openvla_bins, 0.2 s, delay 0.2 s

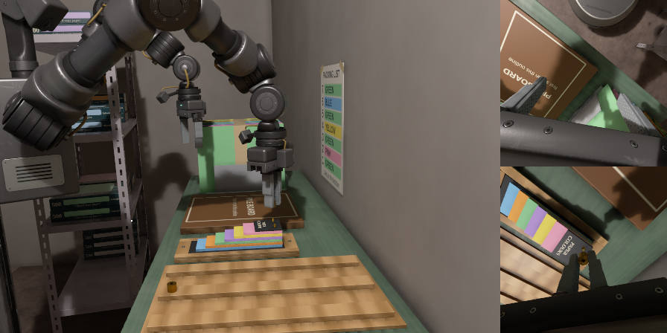R 48 73 868, 4 98 20, 60 -18 78, 15. L -170 -73 1181, 4 98 20, -45 -16 88, 110. Base. Camera 349, -4 -98 -20

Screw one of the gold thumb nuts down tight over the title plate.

129 135 130 128 128 128 0 128 128 128 128 128 128 255 128 128 128
